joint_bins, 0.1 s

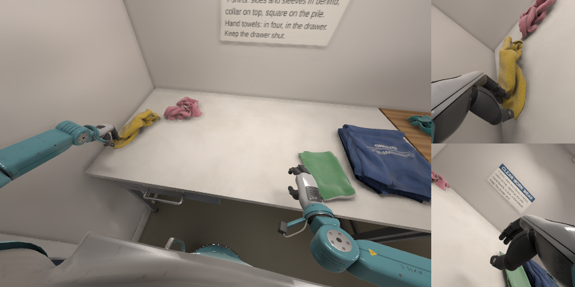R joints 31 60 -82 138 -41 -78 95, 399 -210 927, 59 -1 -81, 81 -1 59, 40, tips 15 20 124, 21 74 125, 4 74 126. L joints 26 69 -36 76 48 -33 25, 501 586 861, 7 16 -99, -97 -20 -10, 26, tips 14 -26 125, 23 -65 129, 2 -69 128. Torso joints 345. Base. Head 10 50. Camera 131 13 1396, 63 11 -77, 18 -98 0

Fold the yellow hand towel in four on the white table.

128 128 128 128 128 128 128 105 128 128 128 128 128 128 128 128 128 128 128 126 123 140 137 117 133 129 128 128 128 128 128 128 128 128 128 128 128 128 128 128
